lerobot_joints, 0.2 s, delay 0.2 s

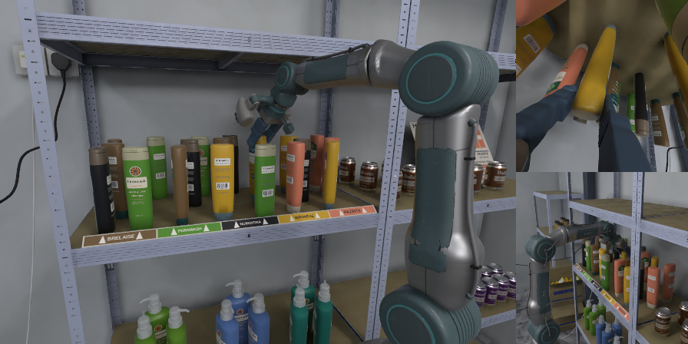R joints -15 -2 93 8 47 -11, 577 168 1225, 62 27 -73, -39 92 0, 39. Torso joints 43. Base. Camera -294 428 1333, 93 -30 -22, -30 -95 1
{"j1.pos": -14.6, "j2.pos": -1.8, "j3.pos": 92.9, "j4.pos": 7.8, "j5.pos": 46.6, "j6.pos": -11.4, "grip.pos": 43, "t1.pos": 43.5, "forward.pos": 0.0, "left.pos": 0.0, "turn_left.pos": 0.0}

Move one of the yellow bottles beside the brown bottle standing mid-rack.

{"j1.pos": -10.8, "j2.pos": 0.2, "j3.pos": 90.5, "j4.pos": 24.7, "j5.pos": 53.0, "j6.pos": -38.0, "grip.pos": 32, "t1.pos": 43.5, "forward.pos": 0.0, "left.pos": -0.2, "turn_left.pos": 0.0}
